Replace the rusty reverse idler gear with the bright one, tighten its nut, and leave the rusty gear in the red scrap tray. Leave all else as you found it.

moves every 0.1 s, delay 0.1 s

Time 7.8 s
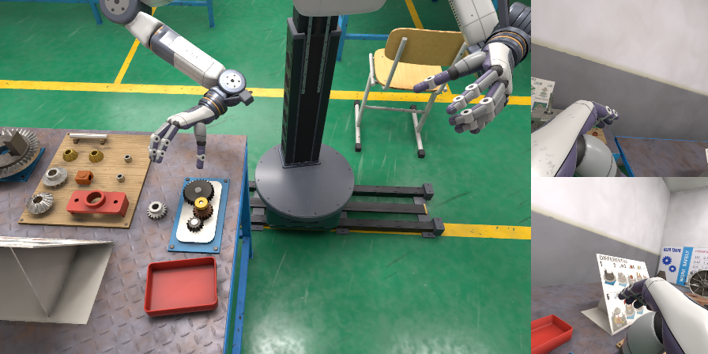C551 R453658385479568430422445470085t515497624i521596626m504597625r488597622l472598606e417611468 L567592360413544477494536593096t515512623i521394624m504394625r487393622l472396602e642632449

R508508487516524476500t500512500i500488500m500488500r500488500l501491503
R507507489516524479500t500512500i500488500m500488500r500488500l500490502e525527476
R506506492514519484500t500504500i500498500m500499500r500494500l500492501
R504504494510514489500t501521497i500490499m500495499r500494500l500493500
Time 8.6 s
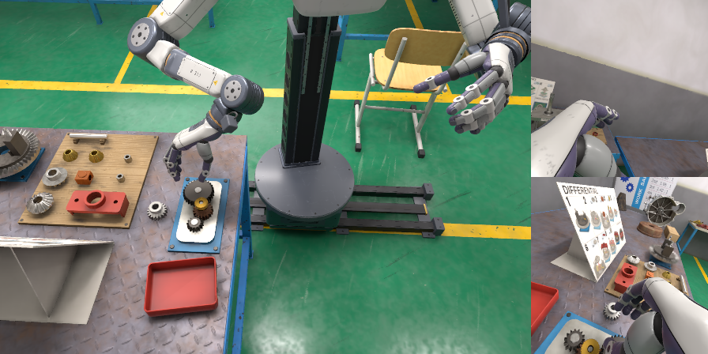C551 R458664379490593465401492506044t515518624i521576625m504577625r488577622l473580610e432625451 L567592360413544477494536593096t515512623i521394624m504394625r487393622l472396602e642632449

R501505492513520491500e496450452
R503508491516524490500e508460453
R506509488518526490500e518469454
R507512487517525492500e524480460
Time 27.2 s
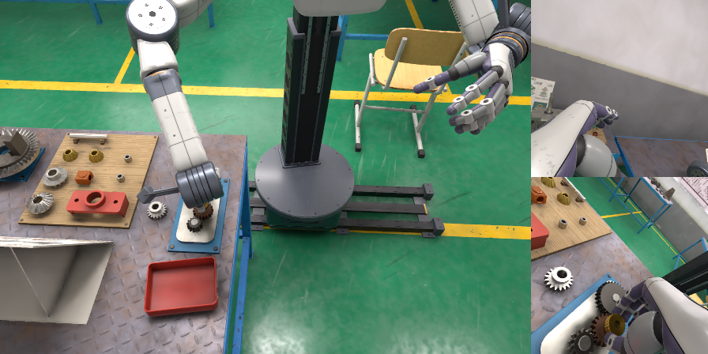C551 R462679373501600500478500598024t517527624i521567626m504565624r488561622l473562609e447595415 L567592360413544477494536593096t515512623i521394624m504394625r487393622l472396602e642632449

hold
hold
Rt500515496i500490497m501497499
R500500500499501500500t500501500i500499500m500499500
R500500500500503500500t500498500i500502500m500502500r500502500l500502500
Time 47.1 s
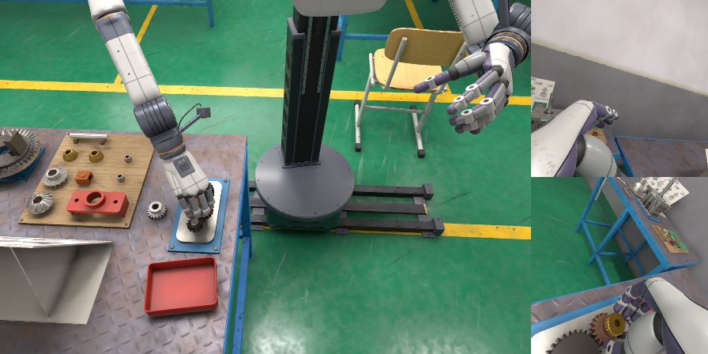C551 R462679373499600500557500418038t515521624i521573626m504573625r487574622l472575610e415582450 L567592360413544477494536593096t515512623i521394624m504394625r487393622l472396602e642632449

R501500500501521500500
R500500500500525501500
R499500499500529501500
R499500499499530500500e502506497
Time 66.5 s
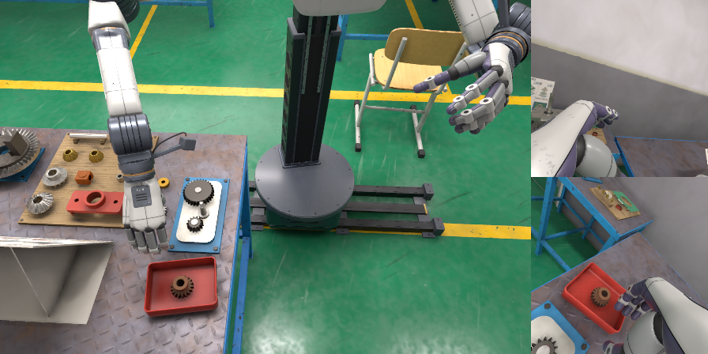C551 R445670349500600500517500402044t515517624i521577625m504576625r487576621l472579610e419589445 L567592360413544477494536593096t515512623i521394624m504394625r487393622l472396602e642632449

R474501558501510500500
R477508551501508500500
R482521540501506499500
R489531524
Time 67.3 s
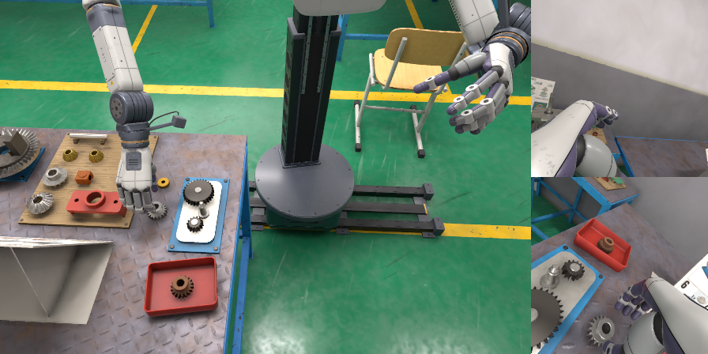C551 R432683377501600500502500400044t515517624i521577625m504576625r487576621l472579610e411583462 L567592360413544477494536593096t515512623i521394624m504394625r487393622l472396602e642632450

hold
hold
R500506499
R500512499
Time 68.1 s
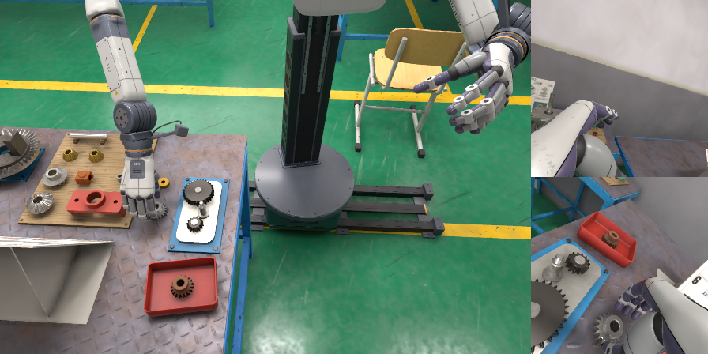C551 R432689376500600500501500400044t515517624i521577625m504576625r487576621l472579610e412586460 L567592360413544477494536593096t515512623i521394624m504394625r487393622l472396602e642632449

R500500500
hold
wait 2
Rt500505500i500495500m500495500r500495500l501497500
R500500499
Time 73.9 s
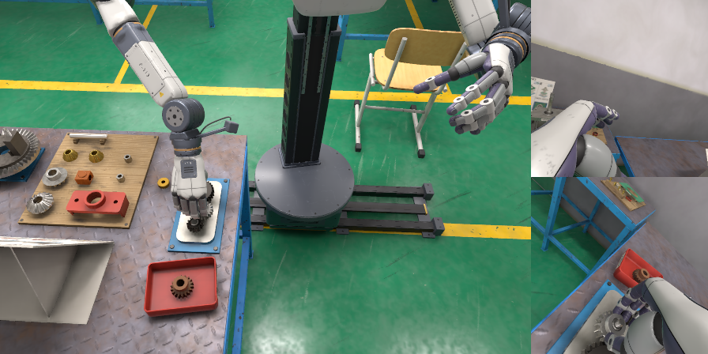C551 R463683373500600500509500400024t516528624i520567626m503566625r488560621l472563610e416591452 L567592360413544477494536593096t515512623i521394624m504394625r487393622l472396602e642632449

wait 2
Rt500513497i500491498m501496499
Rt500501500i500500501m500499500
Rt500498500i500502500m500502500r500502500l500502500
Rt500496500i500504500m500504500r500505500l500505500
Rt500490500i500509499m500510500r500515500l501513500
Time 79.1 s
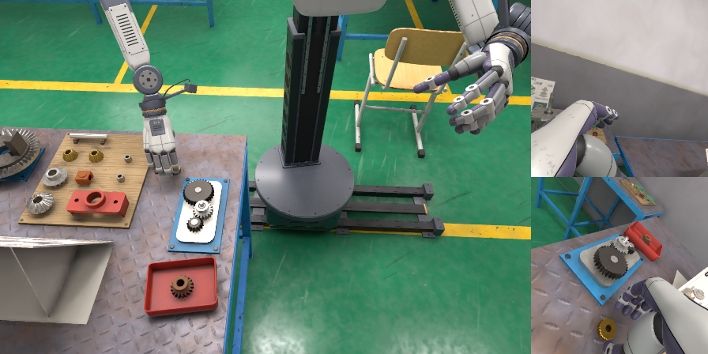C551 R438689411500600500523500403045t515517624i521577625m504576625r487577621l472579609e408574477 L567592360413544477494536593096t515512623i521394624m504394625r487393622l472396602e642632449

R499516500
hold
R500504500
hold
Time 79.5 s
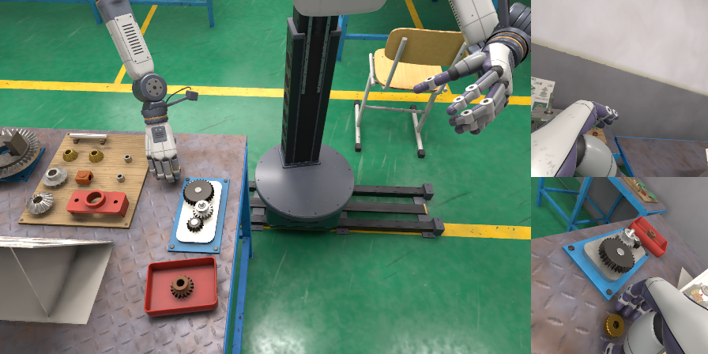C551 R438694411500600500524500403045t515517624i521577625m504576625r488577621l472579609e409577473 L567592360413544477494536593096t515512623i521394624m504394625r487393622l472396602e642632449

hold
hold
Rt500506500i500495500m500495500r500495500l500494500
hold
Rt500505500i500495500m500495500r500495500l500494500
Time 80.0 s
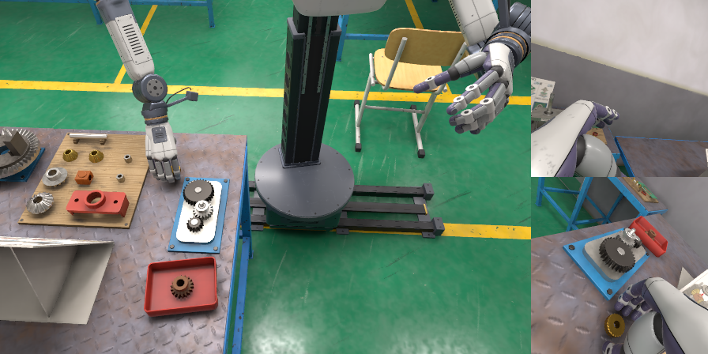C551 R438694411500600500524500403042t515518624i521575625m504575625r488576621l472578609e409578473 L567592360413544477494536593096t515512623i521394624m504394625r487393622l472396602e642632449

Rt500504500i500495500m500495500r500495500l500494500
Rt500504500i500495500m500495500r500495500l500495500
Rt500504500i500495500m500495500r500495500l500495500
Rt500499500i500497500m500495500r500495500l500495500
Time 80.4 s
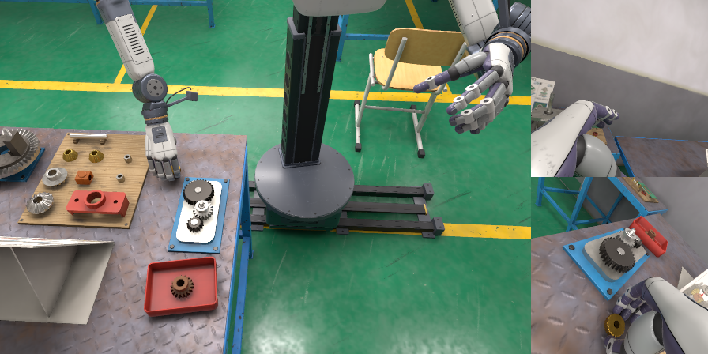C551 R438694411500600500524500403030t515524624i521569626m504568625r488569621l472569609e409577473 L567592360413544477494536593096t515512623i521394624m504394625r487393622l472396602e642632449

Rt500499500i500500499m500495500r500495500l500495500
Rt500506499i500496499m500499500r500495500
Rt501519496i499492498m500498499
Rt502524493i499489497m500497498
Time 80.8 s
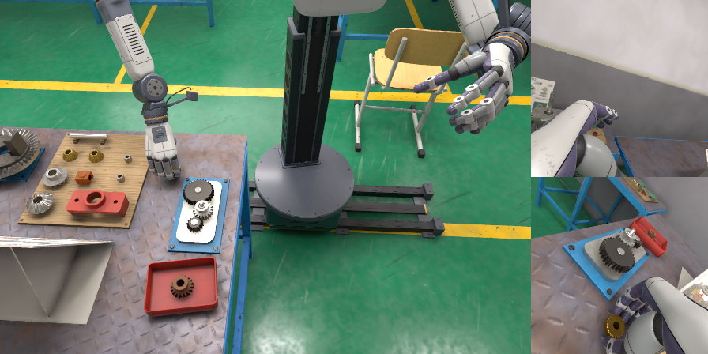C551 R438694411500600500523500403028t515523625i521567625m504564626r488562621l472564609e409577473 L567592360413544477494536593096t515512623i521394624m504394625r487393622l472396602e642632449

Rt502521494i499489497m500495498
Rt502520494i500486496m500493497r500499500l500498500
Rt502520494
Ri499485496
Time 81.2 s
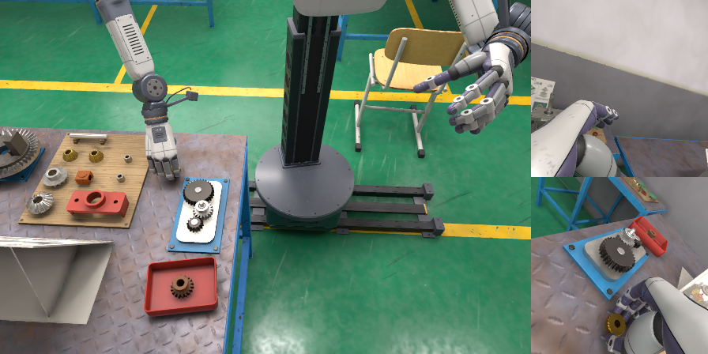C551 R438694411500600500523500403025t515527624i521568625m504566626r488561621l472563609e409577473 L567592360413544477494536593096t515512623i521394624m504394625r487393622l472396602e642632449

Rt503521493
Rt503522493
Ri499485496
Rt503523493i500484496m501492498
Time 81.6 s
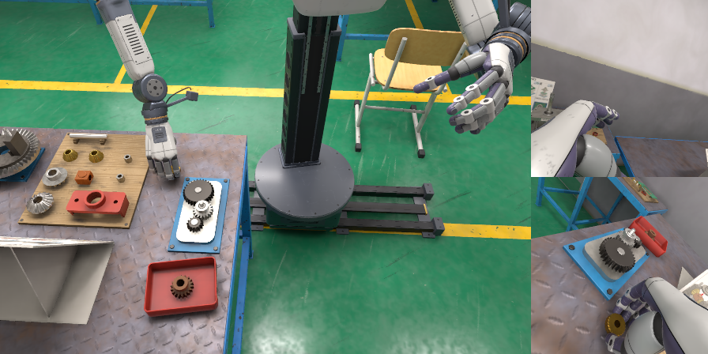C551 R438694411500600500524500403024t515527624i521567626m504566625r488560621l472561609e409577473 L567592360413544477494536593096t515512623i521394624m504394625r487393622l472396602e642632449

Ri500484495m501492497
Rt503524492i499483495
Rm500492497
R500494500t503525492
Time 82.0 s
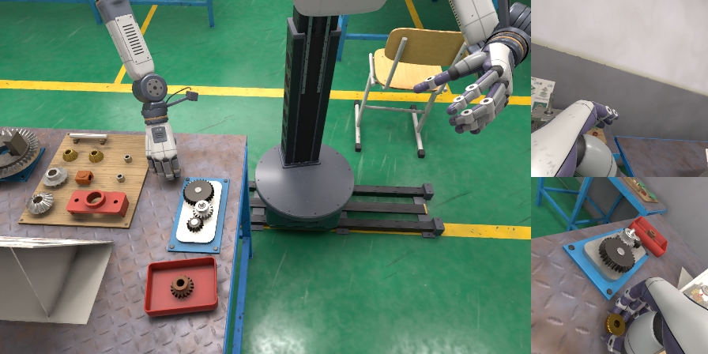C551 R438694411500600500523500403024t515527624i522567626m504565625r488560621l472561609e409577473 L567592360413544477494536593096t515512623i521394624m504394625r487393622l472396602e642632449

R500482500t503526491
R500473500
R501471501t503527491i499482495
R501473501i499482494m500491497
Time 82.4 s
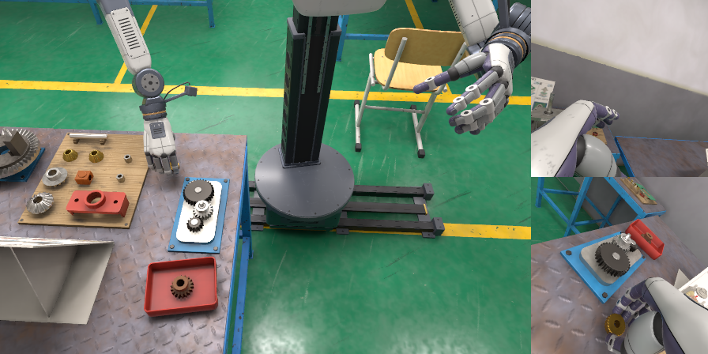C551 R438689411500600500523500403024t515527624i521567626m504565625r488560621l472561609e408574477 L567592360413544477494536593096t515512623i521394624m504394625r487393622l472396602e642632449

R501473499
R502470494500497500500
R506469489500490500500
R512478482500474499500
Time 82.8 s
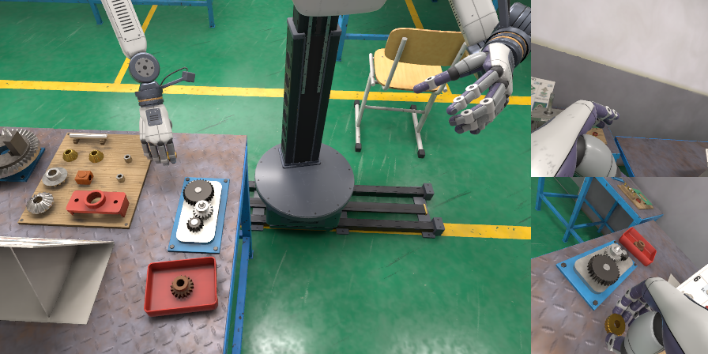C551 R438678411500600500524500403024t515527624i520567626m503565626r488560621l472561609e409564477 L567592360413544477494536593096t515512623i521394624m504394625r487393622l472396602e642632449

R516490477500460499500e500509487
R515498476500451500500e497529490
R512500478500449501500e497539490
R511500480500449500500
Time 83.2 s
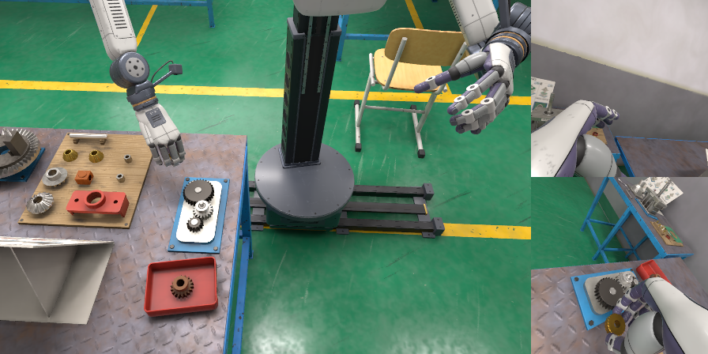C551 R443672403500600500565500424024t515527624i520567626m503565626r488560621l472561609e410564472 L567592360413544477494536593096t515512623i521394624m504394625r487393622l472396602e642632449

R512499481500449499500
R512500482500450499500
R512500483501449500500
R511500484501449500500
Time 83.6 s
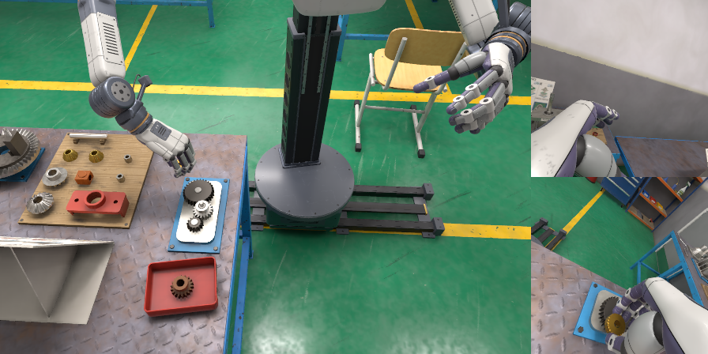C551 R448672395500600499599500483024t515527624i520567626m503565626r488560621l472561609e411583465 L567592360413544477494536593096t515512623i521394624m504394625r487393622l472396602e642632449

R511499483501448500500
R512500483500449500500
R513500482500449501500
R513500482500449501500e534517454
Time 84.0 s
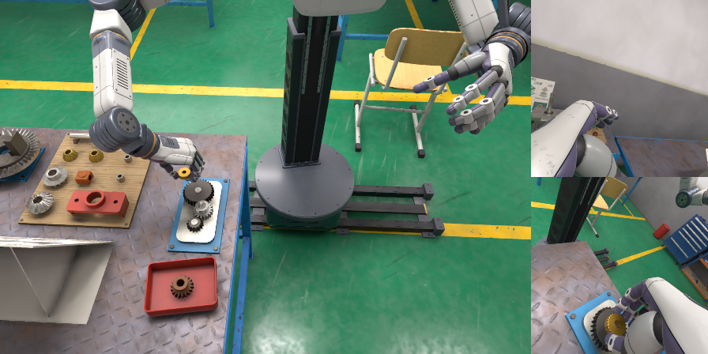C551 R452672389501600500587500549024t515527624i520567626m503565626r488560621l472561609e420602449 L567592360413544477494536593096t515512623i521394624m504394625r487393622l472396602e642632449

R513499482500449501500e533508456
R513499481500449501500e532501459
R515500480501450501500e531492460
R516501477501451500500e530483461
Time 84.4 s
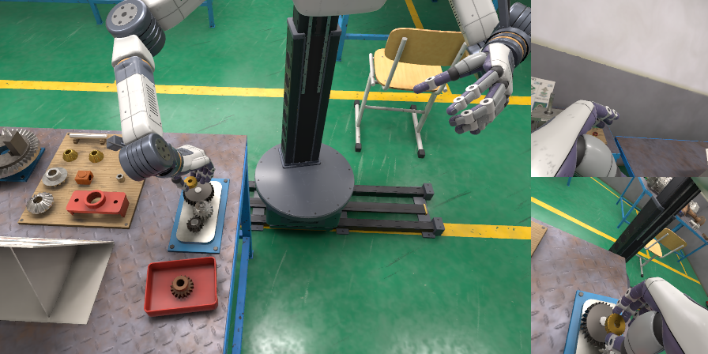C551 R456672382500600499537500593024t515527624i520567626m503565626r488560621l472561609e432606433 L567592360413544477494536593096t515512623i521394624m504394625r487393622l472396602e642632449

R515502476500456500500e528481465
R511506482500470500500e521487478
R507509490500485501500e515496487
R502508497
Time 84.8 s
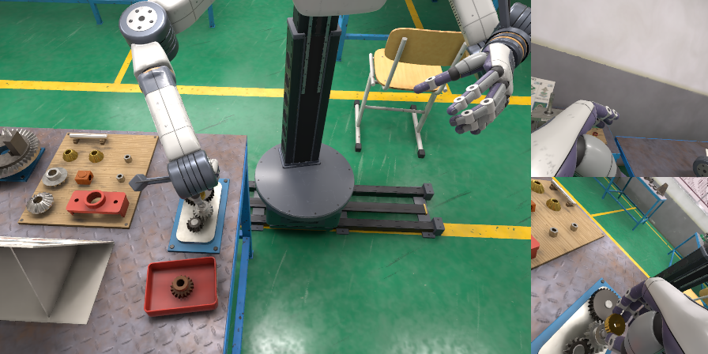C551 R462673373501600500481500598024t515527624i520567626m503565626r488560621l472561609e443600420 L567592360413544477494536593096t515512623i521394624m504394625r487393622l472396602e642632449

hold
hold
hold
R500502501t502526491i500481494
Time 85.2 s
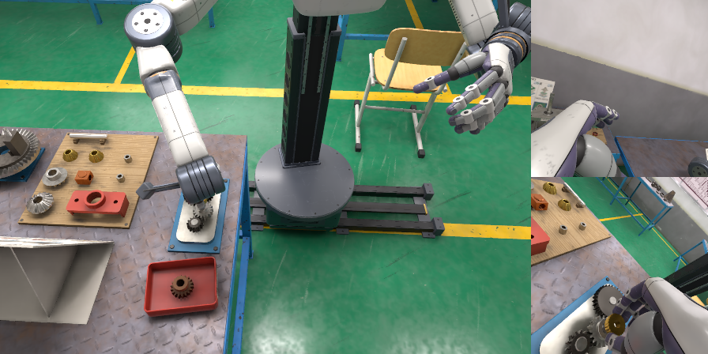C551 R462676372500600500477500597024t515527624i520567626m503565626r488560621l472561609e445601418 L567592360413544477494536593096t515512623i521394624m504394625r487393622l472396602e642632449

R501504500
R500505500
R500505500
R500506500
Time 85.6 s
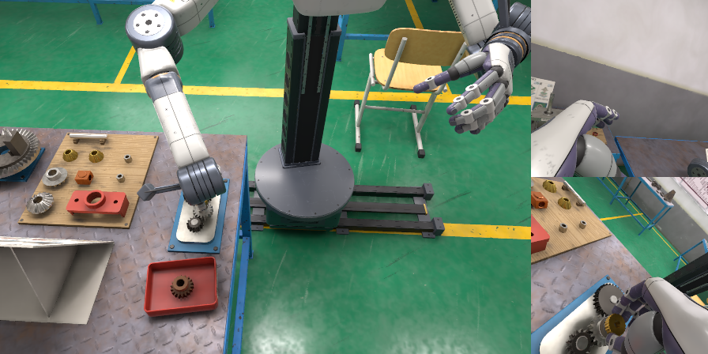C551 R462677372500600500477500597024t514528624i522567626m503565626r488560621l472561609e446601418 L567592360413544477494536593096t515512623i521394624m504394625r487393622l472396602e642632449

R501506500
hold
hold
R500501501500502500500
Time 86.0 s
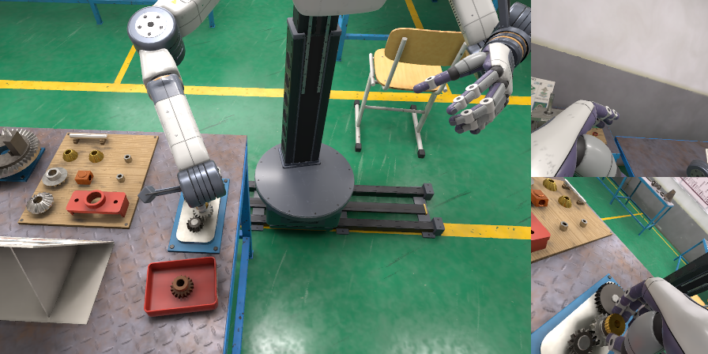C551 R462678372500600500477500597024t514527624i522567626m503565626r488560621l472561609e446602418 L567592360413544477494536593096t515512623i521394624m504394625r487393622l472396602e642632449

R500501500500505500500
R500501500500514500500
R500501500499525500500
R500502501499542499500
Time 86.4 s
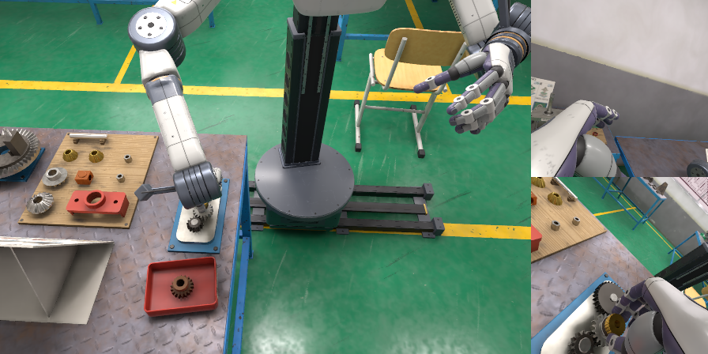C551 R462678372499600501489499599024t513527624i522567626m503565626r488560621l472561609e446602418 L567592360413544477494536593096t515512623i521394624m504394625r487393622l472396602e642632449

R500502501499555499500e485505512
R500502500500564499500
R500501500500566500500t505527491m501492497
R500501500500566500500e462498537
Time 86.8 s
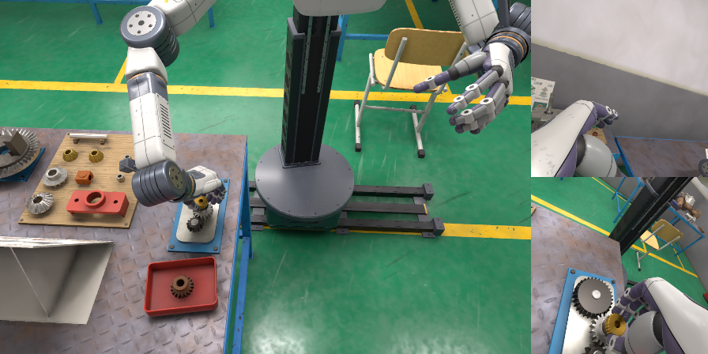C551 R462679372500600500558500582023t513527624i522566626m503565625r488560621l472561609e441604423 L567592360413544477494536593096t515512623i521394624m504394625r487393622l472396602e642632449

R500501500499566500500
R500501501499567500500
R500501501499566499500
R499501501499561499500e469479541
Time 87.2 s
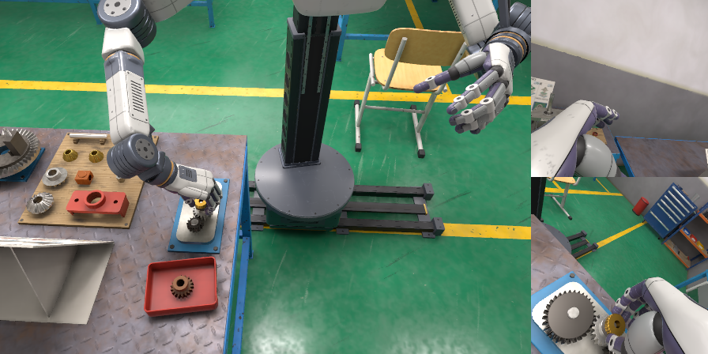C551 R462678373499600500600501508024t514527624i522566626m504565625r488560621l472561609e427602438 L567592360413544477494536593096t515512623i521394624m504394625r487393622l472396602e642632449

R500501500499556499500
R500501501500548500500
R500501501500538500500t506527491
R500501501500531500500
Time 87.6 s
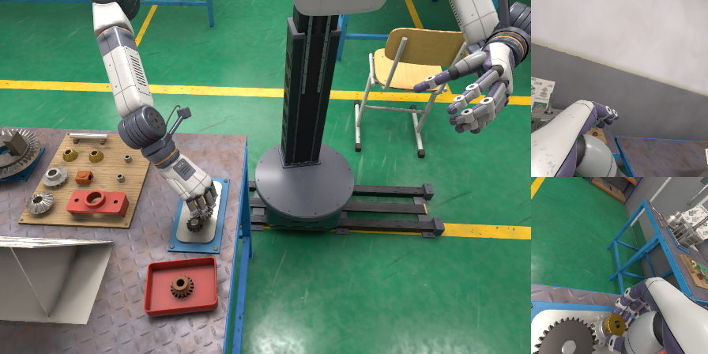C551 R462678373499600501581501441024t513527624i522566626m504565625r488560621l472561609e417595452 L567592360413544477494536593096t515512623i521394624m504394625r487393622l472396602e642632449

R500501501499528500500
R500501501499527500500
R500501501500526500500
R500501501500526500500i498481493
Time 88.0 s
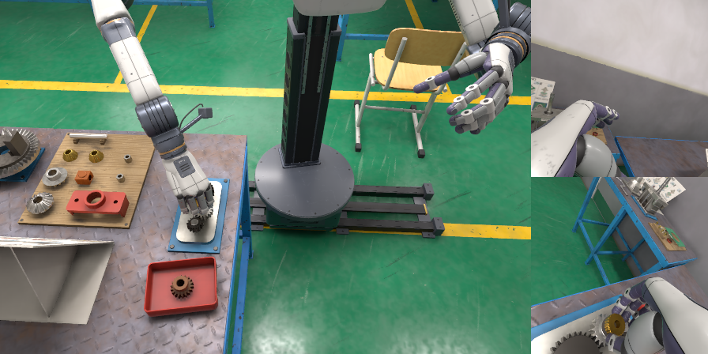C551 R462678373500600500553500415024t514527624i522566626m504565625r488560621l472561609e415591455 L567592360413544477494536593096t515512623i521394624m504394625r487393622l472396602e642632449

R500501501500526500500
R500501501500527500500
R500501501500528501500
R501501501500535501500
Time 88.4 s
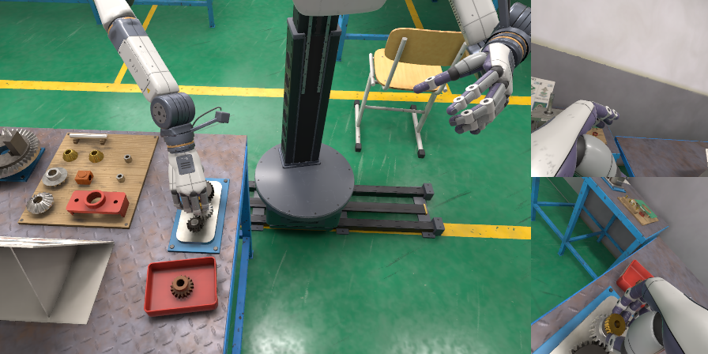C551 R462679373501600500521500402024t514527624i521567625m504565625r488560621l472561609e414591456 L567592360413544477494536593096t515512623i521394624m504394625r487393622l472396602e642632449

R501501500500546501500
R501501500500556500500
R501501500500561500500
R500501500501564501500e529539470
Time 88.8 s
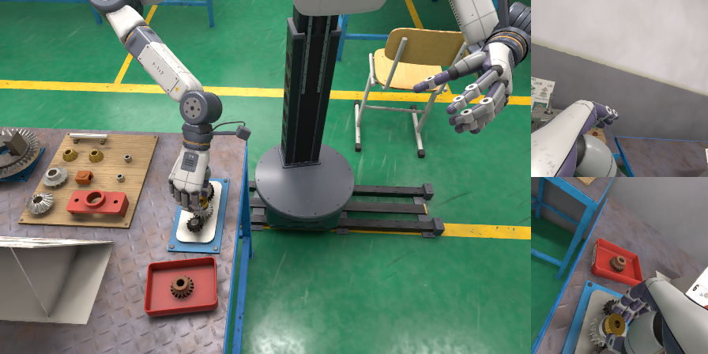C551 R462679373501600499460500408024t515527624i521567625m504565625r488560621l472561609e417599454 L567592360413544477494536593096t515512623i521394624m504394625r487393622l472396602e642632449

R501501500501566501500
R501501500501566501500
R501500500501566501500e543533468
R500500500501566500500
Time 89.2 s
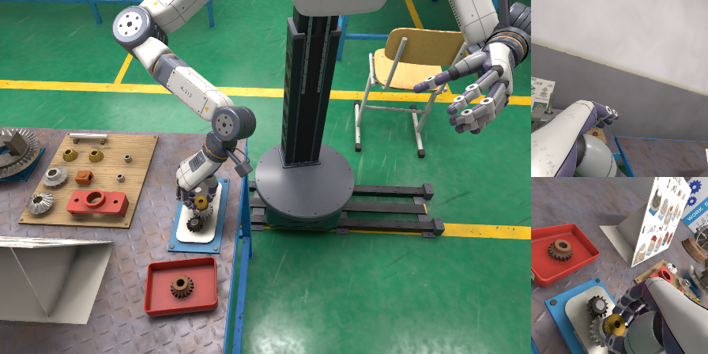C551 R462679373501600499404500471024t515527624i521567625m504565625r488560621l472561609e429614443 L567592360413544477494536593096t515512623i521394624m504394625r487393622l472396602e642632449

R501501500501565500500e534503464
R501500500501555500500e522486466
R500499499502532501500
hold
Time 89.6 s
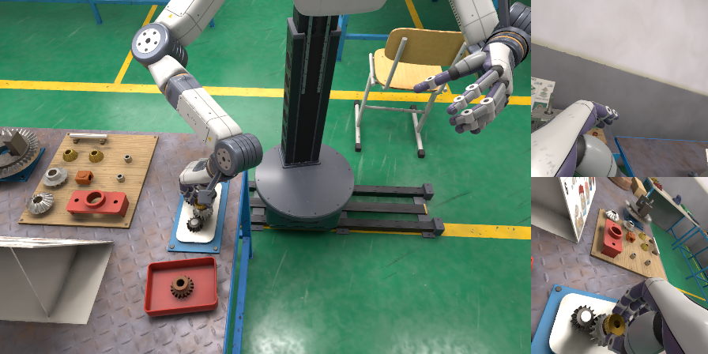C551 R463679373500600499412500548024t515527624i521567625m504564625r488560621l472561609e442617430 L567592360413544477494536593096t515512623i521394624m504394625r487393622l472396602e642632449

R500500500
hold
Rt504522493i499484495m501494497
Rt501508498i499494498m500498499
Rt500499500i500501500m500501500r500501500l500501500
R500500500500497500500t500497500i500503500m500503500r500503500l500503500
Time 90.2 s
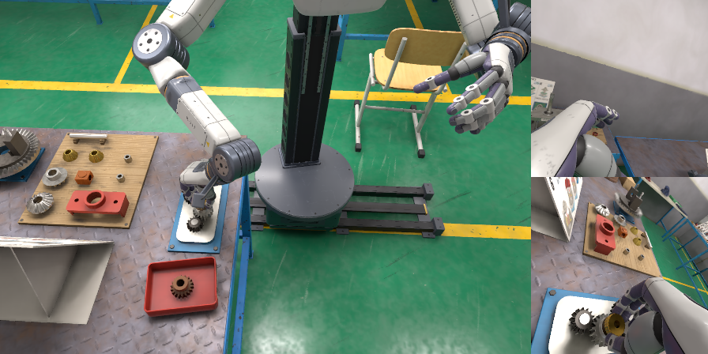C551 R463679373500600500414500551025t515526624i521567625m504565625r488560621l472561609e443616428 L567592360413544477494536593096t515512623i521394624m504394625r487393622l472396602e642632449

R500500500500492500500t500496500i500504500m500505500r500506500l500506500
R500501500500474500500t500493500i500507500m500508500r500512500l500511500e486491506
R500501500500455499500t500496500i500504500m500505500l500511500
R500500501500442499500i500501500
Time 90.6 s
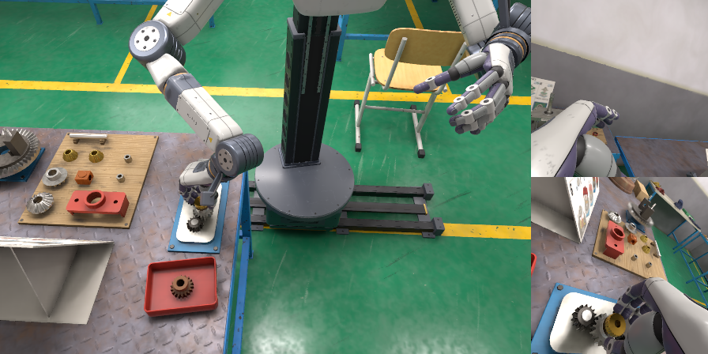C551 R463679372500600500405500531038t515520625i521574625m504572625r488569621l472570609e442615429 L567592360413544477494536593096t515512623i521394624m504394625r487393622l472396602e642632449

R500499501500439500500t500501500
R500500501500438500500r500501500e465473527
R500500501500438500500
R500500501500438499500
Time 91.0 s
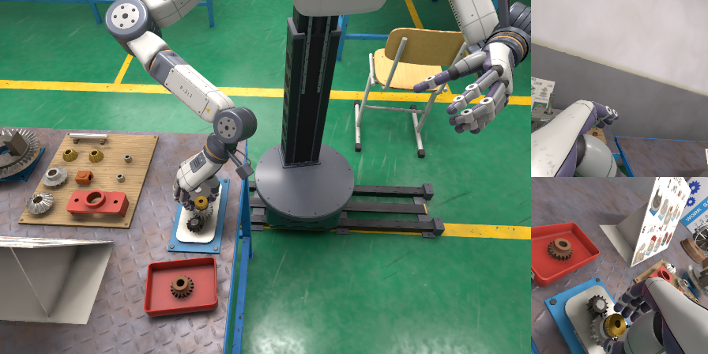C551 R463679373500600501412500452038t515520624i521573625m504573625r488573621l472575609e429607438 L567592360413544477494536593096t515512623i521394624m504394625r487393622l472396602e642632449

R500500501500438499500
R499499500499438499500
R499500500499439499500
R499499500499450499500e488476516
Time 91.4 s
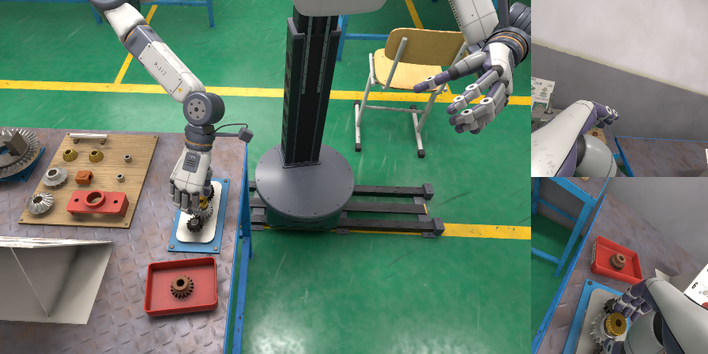C551 R463679373499600501477501403038t515521625i521573625m504573625r488573621l472575609e418595450 L567592360413544477494536593096t515512623i521394624m504394625r487393622l472396602e642632449

R499499499500462499500
R499499499500471499500
R499500499500473499500
R498500499500474499500
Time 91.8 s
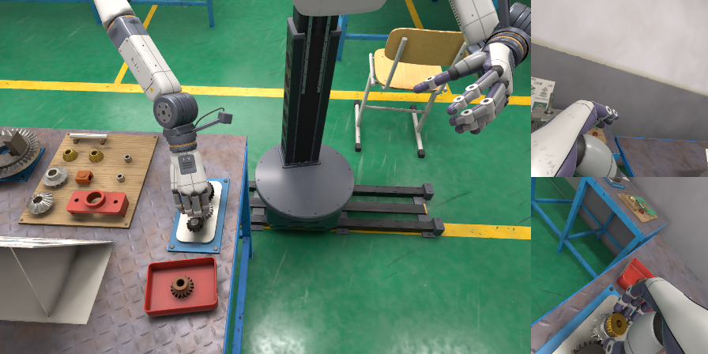C551 R463679373499600501528501404038t515521625i521573625m504573625r488573621l472575609e415589454 L567592360413544477494536593096t515512623i521394624m504394625r487393622l472396602e642632449

R499499498500475499500
R499500499499476500500
R500500500499477500500
R500500500500476500500e503501493
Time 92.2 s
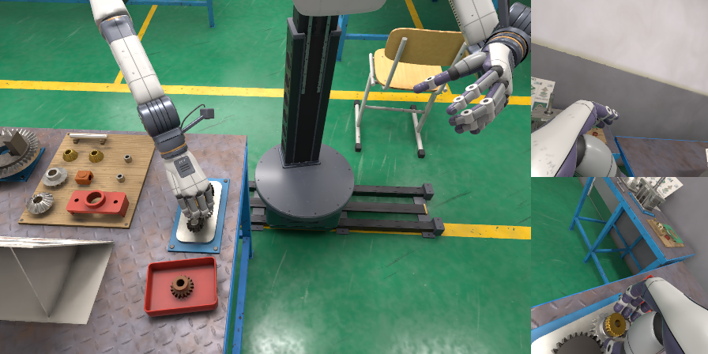C551 R462679373500600500557500418038t515521625i521573625m504573625r488573621l472575609e415587453 L567592360413544477494536593096t515512623i521394624m504394625r487393622l472396602e642632449

R501500500500475500500
R501500499500469500500
R500500500500462499500
R500499499500456499500
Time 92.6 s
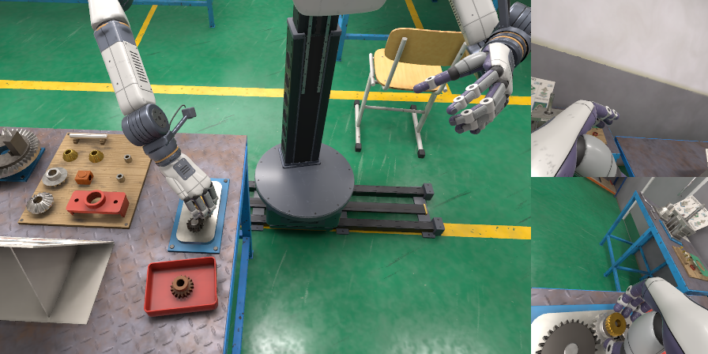C551 R462679373499600500587501450038t515521625i521573625m504573625r488573621l472575609e417590449 L567592360413544477494536593096t515512623i521394624m504394625r487393622l472396602e642632449

R500500499500449500500e520515469
R501500499500442500500
R501500499500438500500
R501500499500438500500e538512455
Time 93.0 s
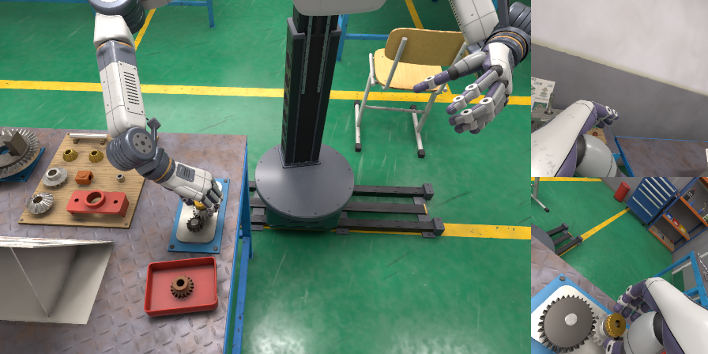C551 R462679373501600499599500511038t515521625i521573625m504573625r488573621l472575609e423595439 L567592360413544477494536593096t515512623i521394624m504394625r487393622l472396602e642632449

R500500500500438501500
R500500500500438502500
R500500500501437502500e537502467
R500500499501437502500
